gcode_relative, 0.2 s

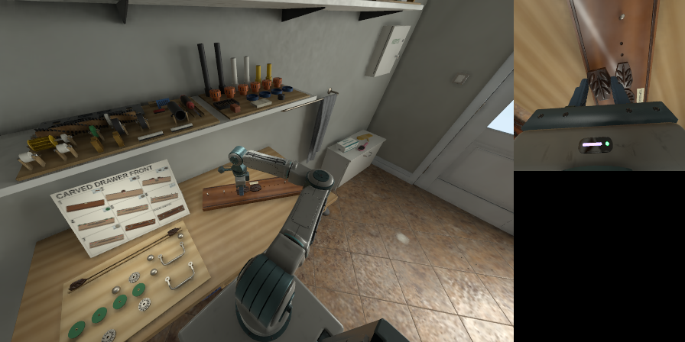R 493 -252 87, -1 1 -100, 82 -57 -1, 40. Base. Camera -14 94 765, 55 -50 -67, -67 -74 0

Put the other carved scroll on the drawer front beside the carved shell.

G91 G1 X-6.4 Y-50.2 Z0.0 A-0.1 B-0.5 C-1.7 S27.0
